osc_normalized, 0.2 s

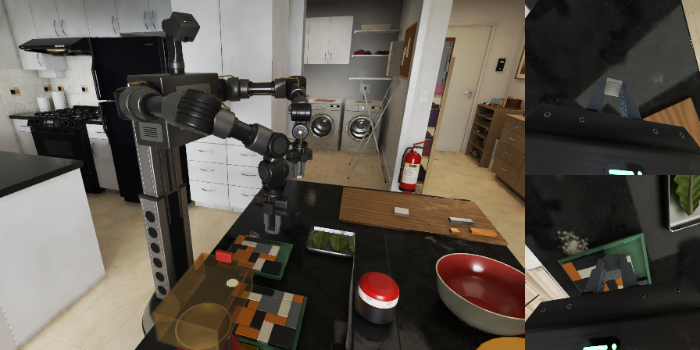R 582 -219 982, -1 0 -100, 100 5 -1, 25. L 520 210 1011, 0 0 -100, 65 76 0, 25. Base. Camera 920 -980 1496, -41 84 -36, 90 44 0

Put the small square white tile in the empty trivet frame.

[0.044, -0.009, -0.066, 0.001, 0.000, 0.095, 0.61, 0.000, 0.000, 0.000, 0.000, 0.000, 0.000, 0.62, 0.000, 0.000, 0.000]
